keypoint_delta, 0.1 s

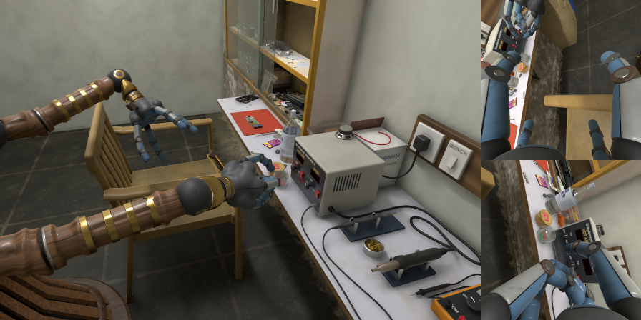R 84 515 699, 66 32 68, 75 -32 -57, 0, tips 0 35 116, 25 0 179, 0 -6 140, -25 0 179. L -237 519 908, 65 62 -45, -60 4 -80, 195, tips 0 110 179, 110 0 179, 0 -110 179, -110 0 179. Camera 609, 0 55 84, 100 0 0

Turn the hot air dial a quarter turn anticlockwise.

R510511512503483504502481504t500500506i500500500m500494491r500500500 L499499500501501500501500500
